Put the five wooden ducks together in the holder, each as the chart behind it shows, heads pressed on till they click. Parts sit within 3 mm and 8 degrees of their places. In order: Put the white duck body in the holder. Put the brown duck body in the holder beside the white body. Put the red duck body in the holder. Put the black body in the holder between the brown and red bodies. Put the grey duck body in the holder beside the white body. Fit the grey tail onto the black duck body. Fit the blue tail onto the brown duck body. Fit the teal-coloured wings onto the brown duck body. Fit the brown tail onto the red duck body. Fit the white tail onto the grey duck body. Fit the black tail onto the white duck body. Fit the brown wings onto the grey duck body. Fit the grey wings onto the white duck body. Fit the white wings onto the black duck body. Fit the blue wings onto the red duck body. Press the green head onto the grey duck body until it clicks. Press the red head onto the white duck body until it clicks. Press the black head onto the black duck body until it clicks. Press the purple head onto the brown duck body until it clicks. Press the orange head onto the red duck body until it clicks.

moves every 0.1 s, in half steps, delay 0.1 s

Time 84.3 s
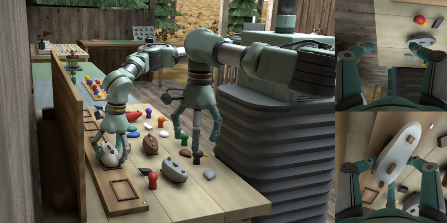C516 R461615514494600499594506533065t500457647i534519646m466520646e488542580 L523579464500600500418500557088t500552647i545474647m455474647e575524418

hold
hold
hold
hold
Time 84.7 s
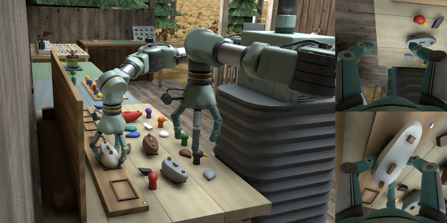C516 R461615513499600501594501533065t500457647i534519646m466520646e488542577 L523579464500600500418500557088t500552647i545474647m455474647e575524418

Rt500504499i499498500m501497500
Rt500499500i500500501m501500500
Rt500498500i501501500m499501500
Rt500497500i503501500m497501500
Rt500497500i504502500m496502500
Rt500495500i507504500m493503500
Rt500497500m494503500
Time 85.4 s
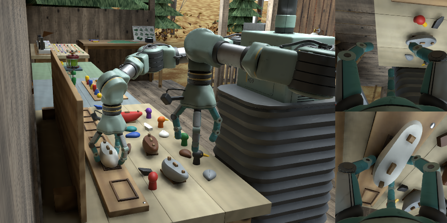C516 R460615513499600501594501533072t500454647i537521646m463522646e488542577 L523579464500600500418500557088t500552647i545474647m455474647e575524418

Ri504503500
hold
hold
R500490504
R500476504
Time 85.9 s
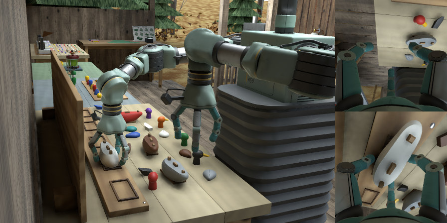C516 R460615513499600501594501533081t500451647i542524646m458524646e488542577 L523579464500600500418500557088t500552647i545474647m455474647e575524418

R500452504
R502430502
R504424504t500497500i503502500m497502500
R508436508500496500500
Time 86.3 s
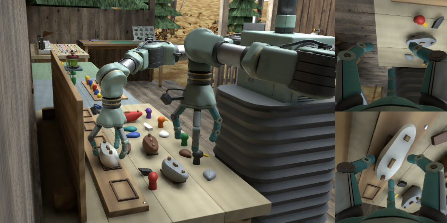C516 R460608513499600501594501533081t500451647i542524646m458524646e488539578 L523579464500600500418500557088t500552647i545474647m455474647e575524418

R512454516500492500500
R518468526500484500500
R533478549500470500500
R551486575500452500500
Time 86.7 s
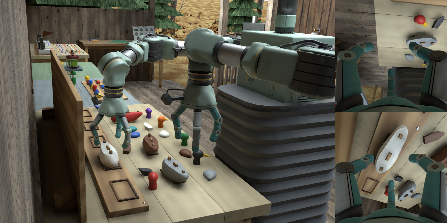C516 R462601516499600501593501538087t500449647i545526646m456526646e487533580 L523579464500600500418500557088t500552647i545474647m455474647e575524418

R570498601500434498500
R582510621500422498500
R588516630500416498500
R588520628500416498500
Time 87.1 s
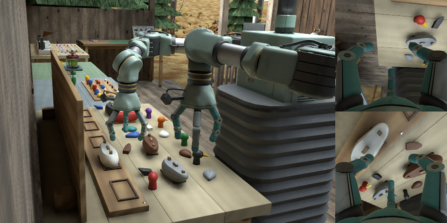C516 R472601531499600500574501567087t500448647i545526646m456526646e485530597 L523579464500600500418500557088t500552647i545474647m455474647e575524418

R584520617500422498500
R574518603500430496500
R557512577500448498500
R535506547500468498500
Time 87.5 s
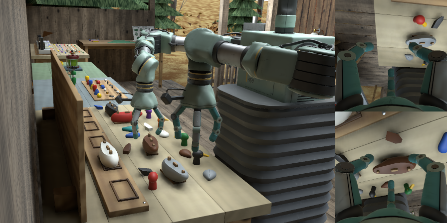C516 R484604547499600500543501590087t500448647i545526646m456526646e487530616 L523579465500600500418500557088t500552647i545474647m455474647e575524418

hold
hold
R502498502
L502498500
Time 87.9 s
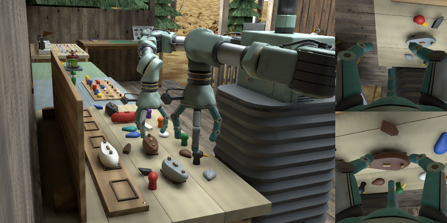C516 R488605553500600499530501595087t500448647i545526646m456526646e488530622 L523579465500600500418500557088t500552647i545474647m455474647e575524418

R502500502
R500518502
R500538502502500500500
R500558502
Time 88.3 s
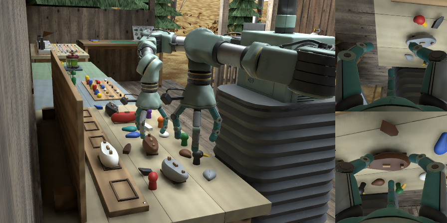C516 R488607553500600500530500595087t500448647i545526646m456526646e488530622 L523579465500600500418500557088t500552647i545474647m455474647e575524418

R502564502
R502558502
R502546502
R502528502
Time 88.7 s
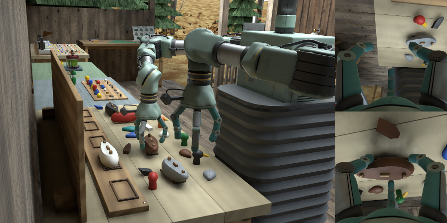C516 R487616553500600501530499595087t500448647i545526646m456526646e487536620 L523579464500600500418500557088t500552647i545474647m455474647e575524418

hold
hold
Rt500504500i496498500m504497500
R502498500t500505500
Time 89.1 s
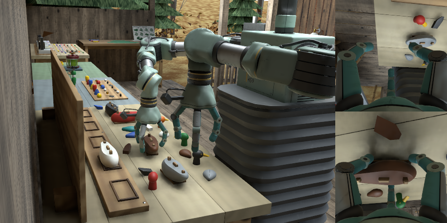C516 R487619553500600501530499595087t500449647i545526646m456526646e488538620 L523579465500600500418500557088t500552647i545474647m455474647e575524418

Rt500505500i496497500m505497500
Rt500505500i496497500m504497500
Rt500505500i496497500m504498500
Rt500505500i496498500m504498500
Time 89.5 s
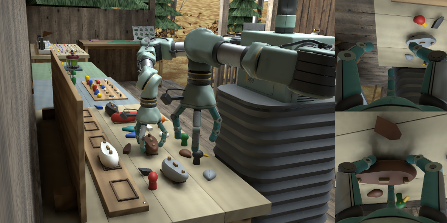C516 R487619553500600501530499595075t500455647i540523646m461523646e487538620 L523579465500600500418500557088t500552647i545474647m455474647e575524418

Rt500505500i496498500m504498500
Rt500505500i496498500m504498500
Rt500501500i499500500m501499500
Rt500504499i494497499m506496499
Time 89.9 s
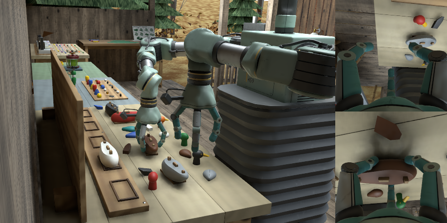C516 R487619553500600500530500595068t500460647i537521647m463522646e487538620 L523579465500600500418500557088t500552647i545474647m455474647e575524418

Rt500505499i492496499m508495499
Rt500506499m509495499
Rm510495499
Ri493499499m509496498
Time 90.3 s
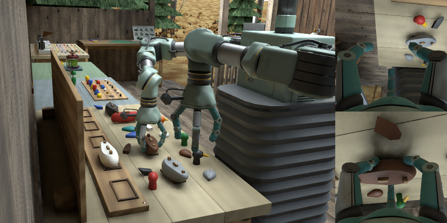C516 R487619553500600500530500595065t500461647i535519646m463521647e487538620 L523579465500600500418500557088t500552647i545474647m455474647e575524418

hold
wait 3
R502498500
Ri492500499
hold
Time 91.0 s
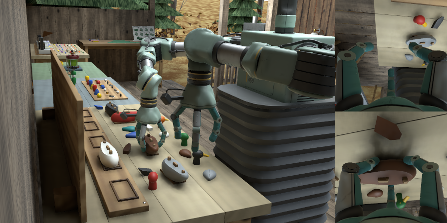C516 R487619553500600500530500595065t500462647i535519646m463521646e487538620 L523579465500600500418500557088t500552647i545474647m455474647e575524418

hold
R502488500
R502478500500502500500
R498470500500506500500
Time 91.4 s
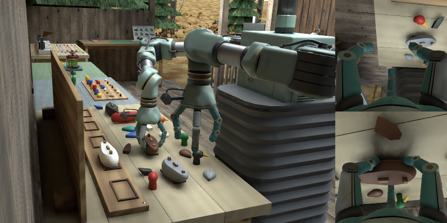C516 R487619553500600501530499595065t500462646i535520647m462521646e487538620 L523579465500600500418500557088t500552647i545474647m455474647e575524418

R494468502500514500500
R488468504500528498500
R480470504498544498500
R470474505498562498500
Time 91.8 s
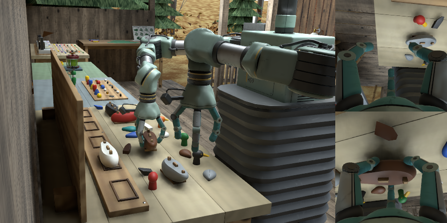C516 R486614553501600500539499592065t500462646i535520647m462521646e488536620 L523579465500600500418500557088t500552647i545474647m455474647e575524418

R462476505498578496500
R454480507498592496500
R450484507496600496500
R446488509496606498500
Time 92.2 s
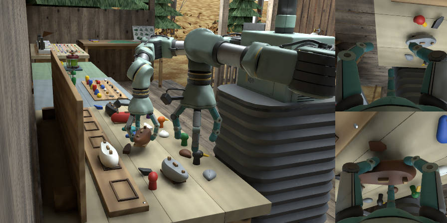C516 R480611554502600499574499568065t500462646i535520647m462521646e488537622 L523579465500600500418500557088t500552647i545474647m455474647e575524418

R446490509496610498500t500502500m510496499
R446492509496612498500
R446492507494612500500
R446494509494614500500t500503499i493500499
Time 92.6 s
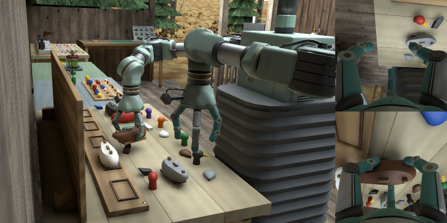C516 R471610555502600495599499515065t500462647i534520647m462522647e489540625 L523579465500600500418500557088t500552647i545474647m455474647e575524418

R446494509494614502500
R446496509494614502500
R446496507494612504500
R448496507494612504500m510496498
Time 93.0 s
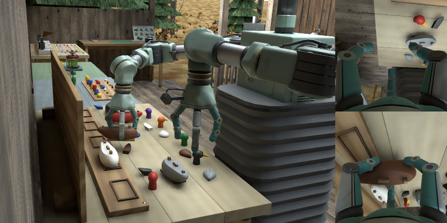C516 R462609556497600492589499454065t500462646i534521647m462522647e490543626 L523579465500600500418500557088t500552647i545474647m455474647e575524418

R448494505496608504500
R450494505496606504500
R452494505496602504500e494506476
R454494505498598506500
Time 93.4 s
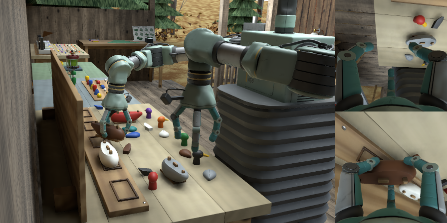C516 R454609557491599493554499416065t500462646i534521647m462522647e490546625 L523579465500600500418500557088t500552647i545474647m455474647e575524418

R458496505498592506500
R460494503498586506500
R464496503498578504500
R476496502500556504500
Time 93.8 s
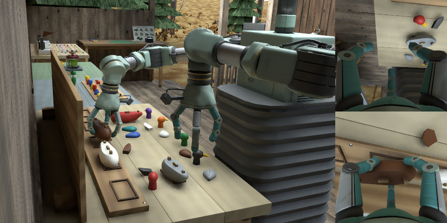C516 R446609558486599498499498400065t500462646i534521647m462522647e489547621 L523579465500600500418500557088t500552647i545474647m455474647e575524418

R488496502
hold
hold
R502496502
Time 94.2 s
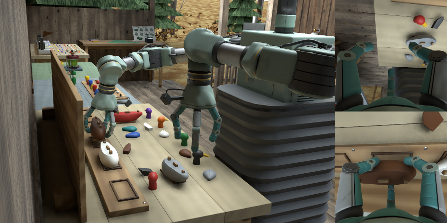C516 R443609558485599501481498402065t500462646i534521647m462522647e488547619 L523579465500600500418500557088t500552647i545474647m455474647e575524418

hold
R504502500i493499499m511497498
R506514500500496502500
R506522500
R506524500
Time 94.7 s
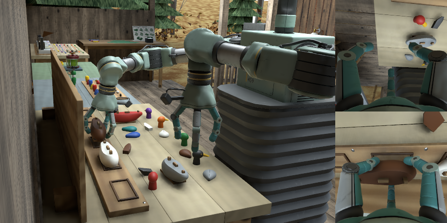C516 R443610558484599501481498402065t500462646i534521647m463522647e488548619 L523579465500600500418500557088t500552647i545474647m455474647e575524418

R504518498m510496498
R506510494
R506504494496500498500
R504502498490500496500
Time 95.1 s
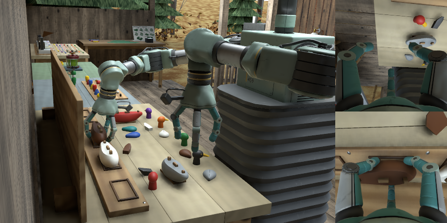C516 R444613558484599501482498402065t500462646i534521647m463523647e489550618 L523579465500600500418500557088t500552647i545474647m455474647e575524418

R504502504488500494500
R506502506
R506502506498500490500
R502500504504500484500
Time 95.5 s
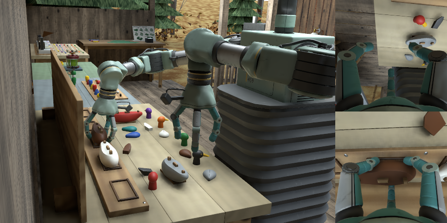C516 R444614558487599496482494402065t500462646i534520647m463523647e489551620 L523579465500600500418500557088t500552647i545474647m455474647e575524418

R496500502508500480500i494500499m509495498
R496500500508500480500
R496500500506500486500
hold
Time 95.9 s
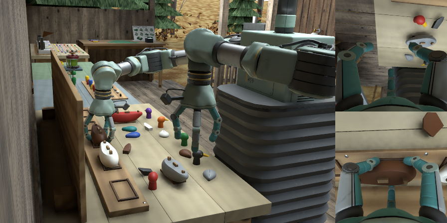C516 R444615558496600499482498402064t500463646i534520647m463523646e488550616 L523579464500600500418500557088t500552647i545474647m455474647e575524418

hold
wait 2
R502498500t500501500i495500499m507496499
Ri498500500m502499500
Rt500499500i501500500m499500500
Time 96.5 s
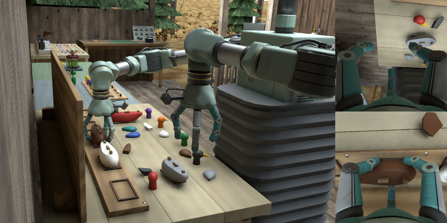C516 R443615558499600500482500402064t500462646i534520647m463523646e488550613 L523579465500600500418500557088t500552647i545474647m455474647e575524418

Rt500498500i502501500m498501500
Rt500496500i503502500m498501500
Rt500495500i504503500m497502500
Rt500491500i507504500m494503500
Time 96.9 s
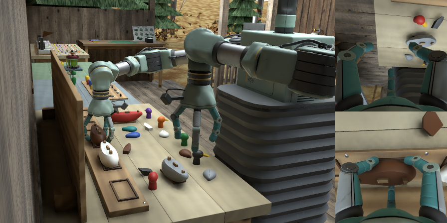C516 R443615558499600500482500402070t500459646i536521647m461524647e488550613 L523579465500600500418500557088t500552647i545474647m455474647e575524418

Rm496501500
Rm499499500
hold
R502494502m501499500
R502482502
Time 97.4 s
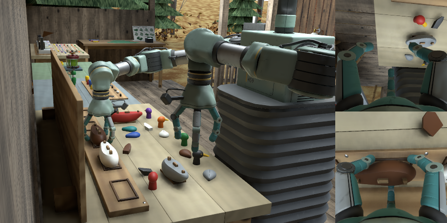C516 R443615558499600500482500402082t500452646i542525647m457525647e488550613 L523579465500600500418500557088t500552647i545474647m455474647e575524418

R502466502
R502442500
R504426500t500496500i503501500m498501500
R508426502500498500500
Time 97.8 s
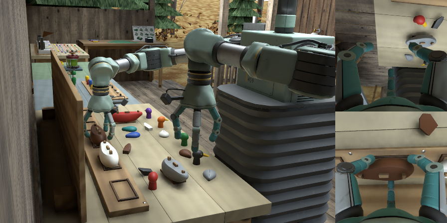C516 R443610558499600500482500402082t500451646i542525647m457525647e487548614 L523579465500600500418500557088t500552647i545474647m455474647e575524418

R514438506500496500500t500497500
R534448513500486500500
R558450519500476500500
R590452530500462498500
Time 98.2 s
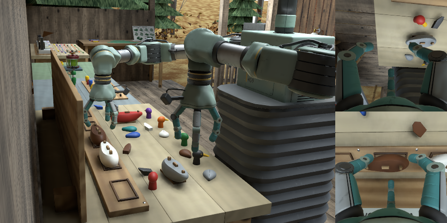C516 R446600559499600500486500401087t500448646i545526647m456526647e487541616 L523579464500600500418500557088t500552647i545474647m455474647e575524418

R615454540500452498500
R633460546500446498500
R637466546500444498500
R627470542500448498500
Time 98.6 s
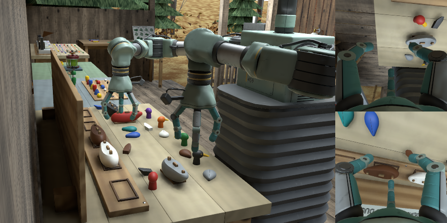C516 R463593564499600500511500401088t500448646i545526647m456526647e490538628 L523579465500600500418500557088t500552647i545474647m455474647e575524418

R609476536500454498500
R574484523500470498500
hold
R516496504500494498500
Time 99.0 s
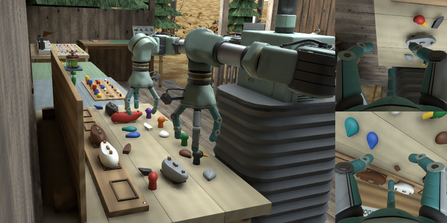C516 R479590569499600500534500406088t500448646i545526647m456526647e494535638 L523579465500600500418500557088t500552647i545474647m455474647e575524418

hold
hold
hold
B500497500
B500489500
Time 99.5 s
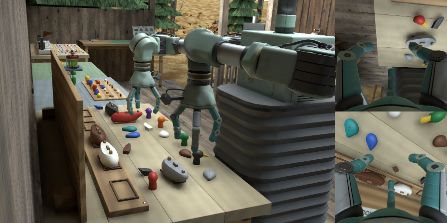C516 R480590570500600500535500406088t500448646i545526647m456526647e494535639 L523579465500600500418500557088t500552647i545474647m455474647e575524418

B500478500
B499466500
B499456500
B499447500
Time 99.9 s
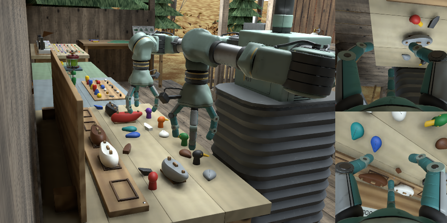C516 R479590574500600500535500406088t500448646i545526647m456526647e491535647 L521579469499600500418499557088t500552647i545474647m455474647e572524425

B500441500
B499437500
B499436500
B499437501
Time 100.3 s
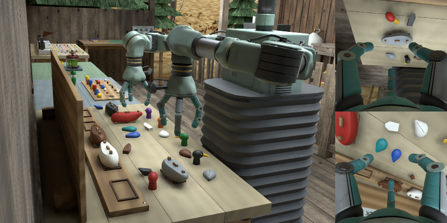C516 R469590600500600500535500406088t500448646i545526647m456526647e483535669 L512579494500600500418500557088t500552647i545474647m455474647e564524447

B500440500
B500446500
B500454500
B499463500
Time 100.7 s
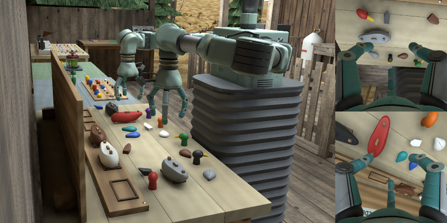C516 R460590623500600499535499406088t500448646i545526647m456526647e474535692 L503579518500600499418500557088t500552647i545474647m455474647e555524470

B499474500
B500487500
hold
hold
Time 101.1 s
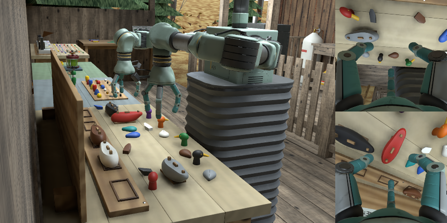C516 R456590634500600499535499406088t500448646i545526647m456526647e469535702 L499579529500600499417500556088t500552647i545474647m455474647e552524481

hold
hold
hold
hold
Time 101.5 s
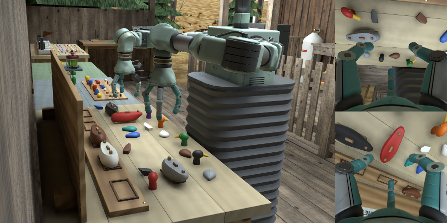C516 R456590632500600500535500406088t500448646i545526647m456526647e470535702 L499579527500600500417500556088t500552647i545474647m455474647e551524481

hold
hold
hold
R504526496
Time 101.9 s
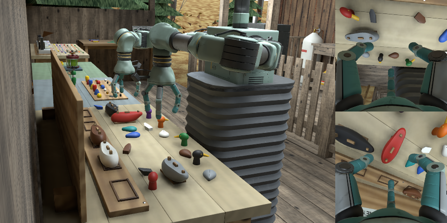C516 R456590634500600499535499406088t500448646i545526647m456526647e470535703 L499579528500600500418500557088t500552647i545474647m455474647e551524481

R504554496
R506582494
R506586494
R506564494
